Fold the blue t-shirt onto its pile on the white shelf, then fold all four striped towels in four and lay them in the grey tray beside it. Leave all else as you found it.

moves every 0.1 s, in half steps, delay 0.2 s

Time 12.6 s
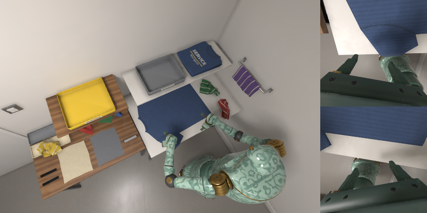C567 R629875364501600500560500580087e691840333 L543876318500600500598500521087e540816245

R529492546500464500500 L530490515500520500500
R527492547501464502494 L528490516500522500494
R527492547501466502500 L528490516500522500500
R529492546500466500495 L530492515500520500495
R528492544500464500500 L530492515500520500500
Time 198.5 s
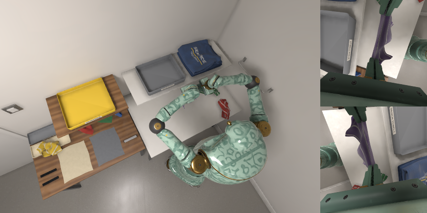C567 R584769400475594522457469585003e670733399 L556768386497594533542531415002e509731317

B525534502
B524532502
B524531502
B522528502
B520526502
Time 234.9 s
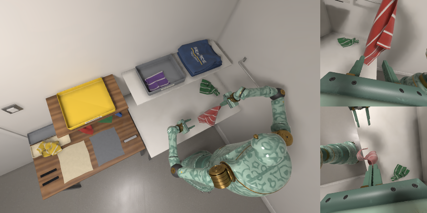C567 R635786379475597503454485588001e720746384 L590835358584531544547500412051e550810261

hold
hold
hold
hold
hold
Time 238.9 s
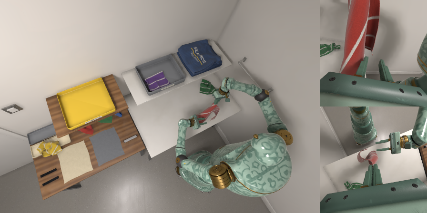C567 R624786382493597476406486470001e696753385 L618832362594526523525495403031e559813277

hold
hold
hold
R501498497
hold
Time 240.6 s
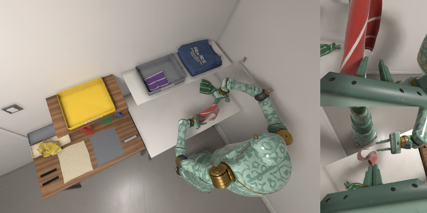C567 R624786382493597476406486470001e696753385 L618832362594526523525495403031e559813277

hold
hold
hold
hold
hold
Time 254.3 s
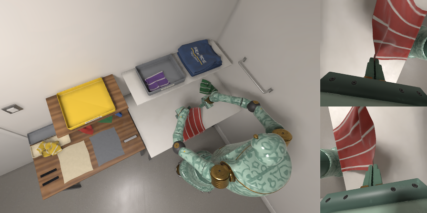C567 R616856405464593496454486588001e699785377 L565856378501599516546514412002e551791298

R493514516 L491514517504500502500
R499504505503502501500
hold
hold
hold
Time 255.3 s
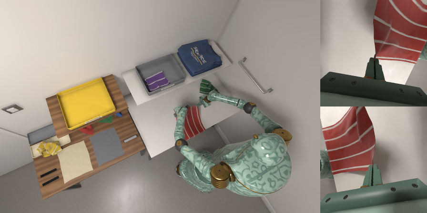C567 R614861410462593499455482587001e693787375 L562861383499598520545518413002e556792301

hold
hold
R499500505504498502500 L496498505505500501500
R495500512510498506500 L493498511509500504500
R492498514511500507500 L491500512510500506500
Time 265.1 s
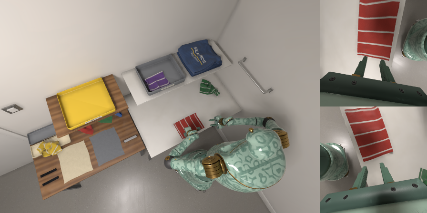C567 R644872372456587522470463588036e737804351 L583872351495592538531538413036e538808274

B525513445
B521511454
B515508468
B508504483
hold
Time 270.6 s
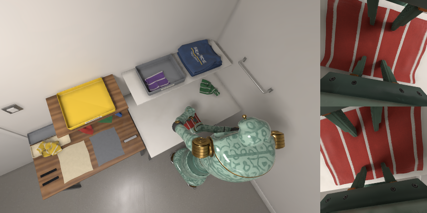C567 R606902359493599514588500548042e675820334 L594902381508599486412500452042e554808340

R502504499498500501503
hold
R503504501500500500497
R503504501500500500493 L500504500500500500494
hold
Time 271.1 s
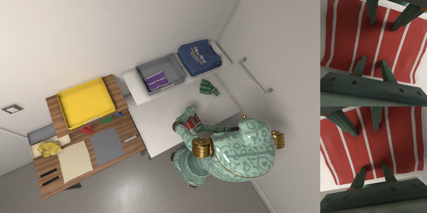C567 R606902359492599514588500548045e675820335 L594902381508599486412500452042e554808340

hold
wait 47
R502504499500500500493 L499504498500500500494
hold
hold
hold
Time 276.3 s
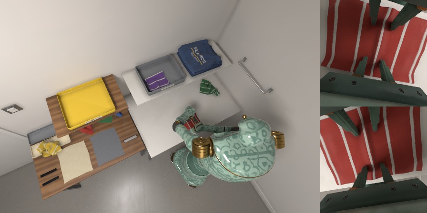C567 R607902359492599514588500548031e675820335 L594902382508599486412500452031e554808340

R502504499500500500493 L499504498500500500493
hold
hold
R499504498500500500493 L499504498500500500494
hold
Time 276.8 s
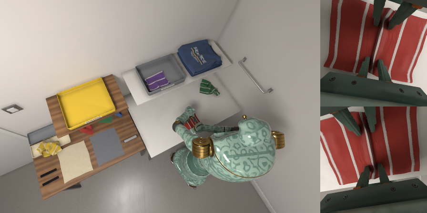C567 R607902359492599514588500548024e675820335 L594902382507599486412500452024e554808340

R502504499
R502504499498500501494 L499504498500500500493
hold
hold
R502504499499500498496 L499504498500500500496
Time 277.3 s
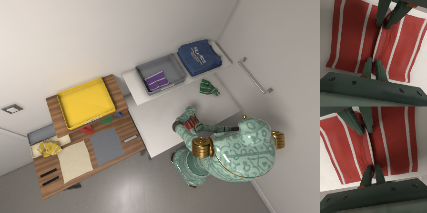C567 R606902359492599514588500548012e675820335 L594902382507599487412500452012e554808340

hold
R501504497500500500500
hold
R502504499500500500497 L499504498500500500497
hold
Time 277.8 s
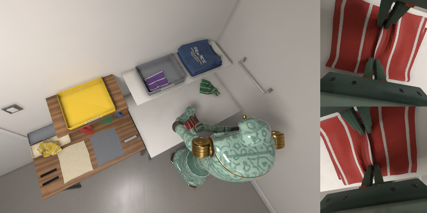C567 R606902359492599514588500548006e675820335 L594902382507599487412500452007e554808340

hold
hold
R502504499500500500497 L499504498498500501497
hold
hold
R502504499498500501504 L499504498500500500504
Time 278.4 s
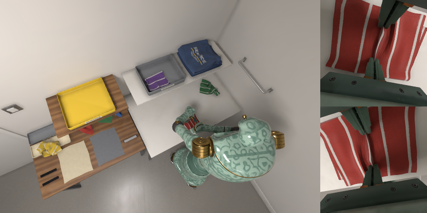C567 R606902359492599514588500548003e675820335 L594902382507599487412500452003e554808340

hold
R502504499499500498500
hold
hold
hold
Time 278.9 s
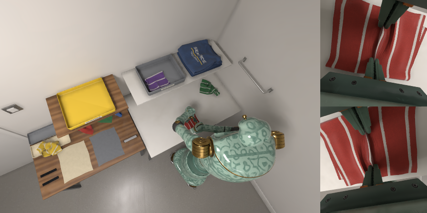C567 R606902359492599514588500548003e675820335 L594902382507599486412500452003e554808340

R502498499 L497498499
R502492499 L497492499
R501484497 L500484500
R501480497 L500480500
R501478497 L499478498
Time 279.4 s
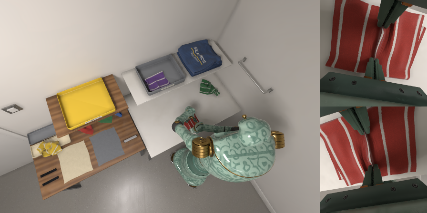C567 R607901359493599514588500548003e676820335 L594901381507599486412500452003e553808340

R500476500 L500476500
R500474500 L500472500
R502472499 L500470500
R502468499 L499468498
R500466500 L500466500
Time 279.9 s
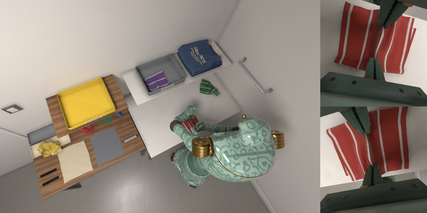C567 R607894359493599514588500548003e678821335 L594894381507599486412500452003e549806340

R500462500500500500500 L500462500
R502460499e508498507 L500458500
R502456499 L502456499
R500454500 L499454498
R499452498 L499450498
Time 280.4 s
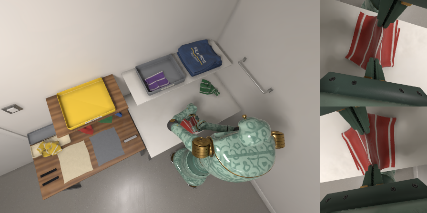C567 R607884359492599514588500548003e681821335 L594884382507599486412500452003e544802340

R500448500 L500448500
R500444500 L502446499
R502446499 L500446500
R499466498 L500466500
L500488500
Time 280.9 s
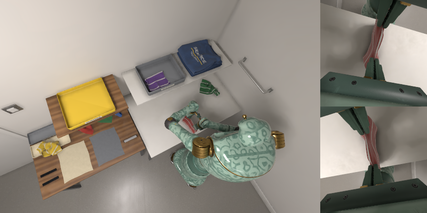C567 R607870359492599514588500548003e681821335 L594870381507599487412500452003e538796342

hold
hold
R502500499
hold
hold
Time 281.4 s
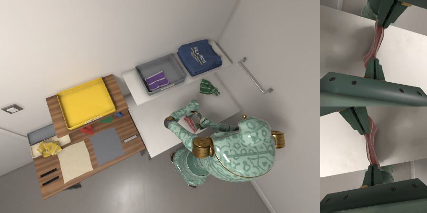C567 R606867359492599514588500548003e680821334 L594867382507599486412500452003e537794343

hold
hold
hold
hold
hold
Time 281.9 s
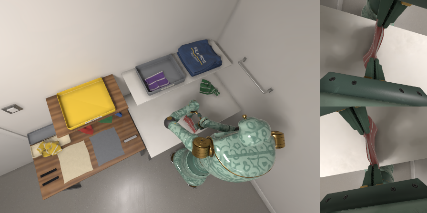C567 R607867359492599514588500548003e680821334 L594867382507599486412500452003e537795343

hold
hold
hold
hold
hold
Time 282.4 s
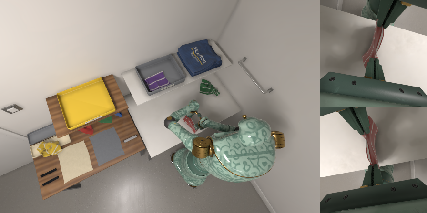C567 R607867359492599514588500548003e680821334 L594867382507599486412500452003e537795343

hold
hold
hold
hold
hold
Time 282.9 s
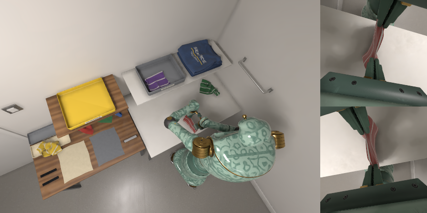C567 R607867359492599514588500548003e680821334 L594867382507599486412500452003e537795343

hold
R515478517502488499500 L505478509502488499500
R527456535505478497500 L508456518505478497500
R532448544504474495500e522488538 L511448523504474495500
R532448544504472495500 L511448523504472495500
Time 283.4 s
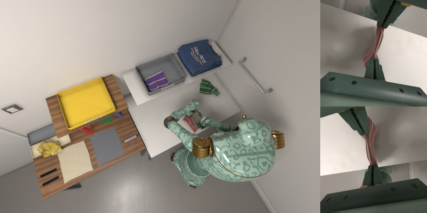C567 R608864362492599514585499553003e681821335 L595864383509599488415501447003e536794343

R529448541504472495500 L509448523504472495500
R528446539506474494500 L509446520504474495500
R528446539506474494500 L511444519504474495500
R527446538504474495500 L511446519505474497500
R526444536504474495500 L511446519505474497500
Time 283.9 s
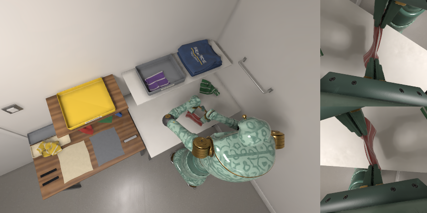C567 R617850373492598517569493573003e687818344 L598850389515599495431507428003e533788345

R525444534505472497500 L511444519504472495500
R522444534505472497500e526458557 L510442517504472495500
R521444532504474495500e535440572 L511442515503474498500
R521442532504474495500e533436569 L511442515503474498500
R520440530504474495500e529436557 L511442515504474495500
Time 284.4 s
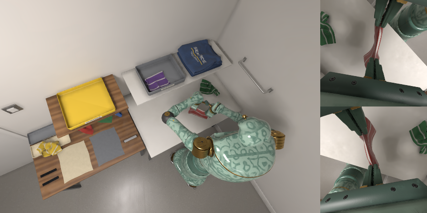C567 R623835383491598519548487587003e692811355 L600835394519598504453513413003e531781348

R518440527505478497500e526438549 L510442513505478497500
R518440527505482497500 L511440510506482499500
R518440527506484499500 L511438510507484500500
R516436528506484499500 L510436513507484500500
R516436528506484499500e520444530 L509436511506484499500
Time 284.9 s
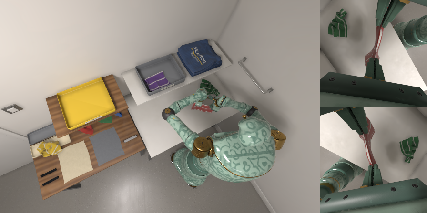C567 R628819391490597522528482594003e699794370 L604819398520597513472518406003e531773351

R515434526506484499500e520440530 L509436511506486499500
R514436524506486499500 L509436511507486500500
R514434524506486499500 L508436509505484501500
R514432524506484499500 L508434509505484501500
R514432524506484499500 L508432509507484500500
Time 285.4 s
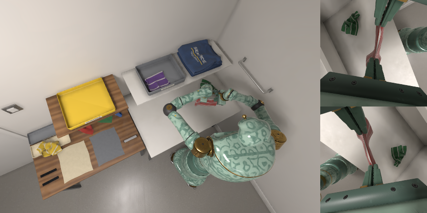C567 R632801398486596526514476596003e704780377 L606801401518596521486524404003e532762355

R513432522508484498500 L508432509507484500500
R512432521508484498500 L508430509507484500500
R511432519506486499500 L505432509507484500500
R511430519506486499500 L505430509505484501500
R508428518508486498500 L507428508505484501500
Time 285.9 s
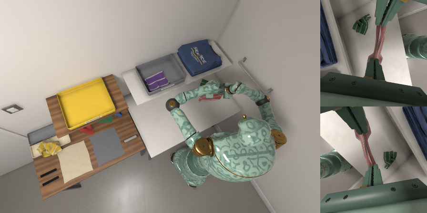C567 R635783404483594529499470596003e707767381 L609783403515594530500530405003e535749358

R507434517508486498500 L507434508507486500500
R506458510 L502458503504490500500
R503484505
R501498502500500500500
hold
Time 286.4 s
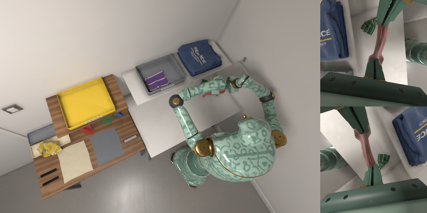C567 R636768408480593532489466593003e707756383 L611768405512593536512534407003e539736359

hold
hold
B502503504
B505512512
R497502502 B510522523
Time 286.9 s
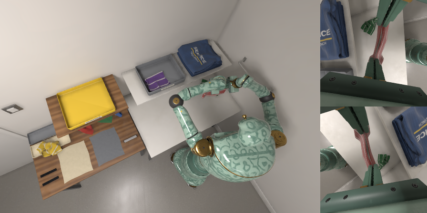C567 R636768408480593531488466593003e707756383 L611768405512593536512534407003e539735359

B514532534
B517540542
B519546548
B521550552
B521550553
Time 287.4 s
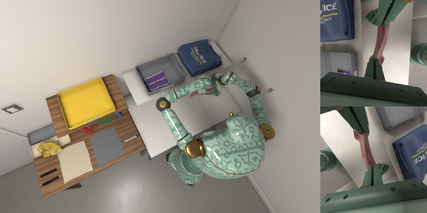C567 R606768412476593529478466591003e684756393 L581768406508593537523534409003e519735353

B520549551
B519545547
B517540542
B514532534
B509521523
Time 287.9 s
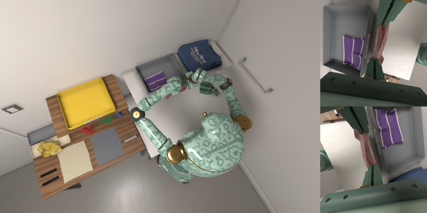C567 R555768410472593524461466586003e635755407 L532768400501593538540534415003e481735335

B505511512
hold
hold
hold
hold
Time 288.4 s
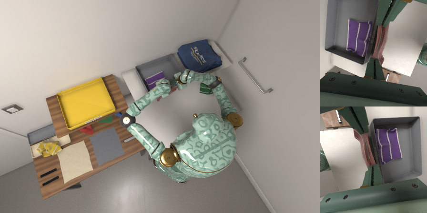C567 R540768407470593522456466583003e616755409 L518768396499593538544534417003e467735327

hold
hold
hold
hold
hold
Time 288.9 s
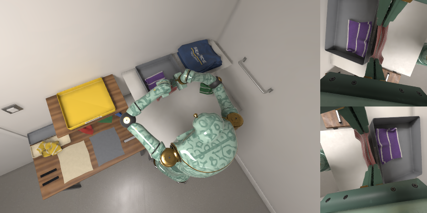C567 R540768407470593522456466583003e616755409 L518768396498593538544534417003e467735327

R499498498500500500500 L499500498500500500500
hold
R502500499
hold
hold
